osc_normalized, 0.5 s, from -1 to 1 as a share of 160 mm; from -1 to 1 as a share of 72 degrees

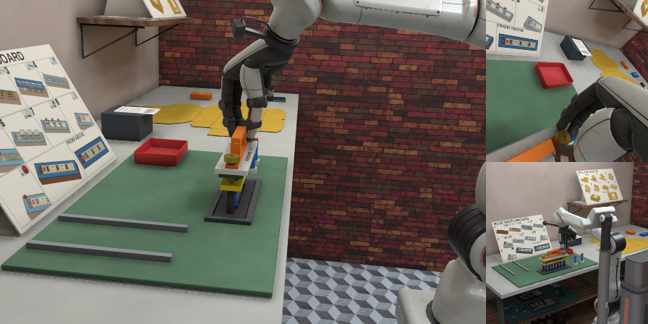R 542 -61 130, -1 0 -100, 62 -78 -1, 20, tips 22 46 176, 33 87 177, 9 87 177, -14 57 93, -30 56 84. Base. Camera 439 895 368, 10 -95 -30, -99 -12 4

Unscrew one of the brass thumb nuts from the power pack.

[-0.005, -0.005, 0.000, -0.004, 0.001, 0.509, 0.98, 0.015, 0.102, -0.037, -0.004, -0.049, -0.011, -0.007, -0.049, -0.021, 0.001, 0.002, -0.039, 0.004, 0.013, -0.032, 0.000, 0.000, 0.000]
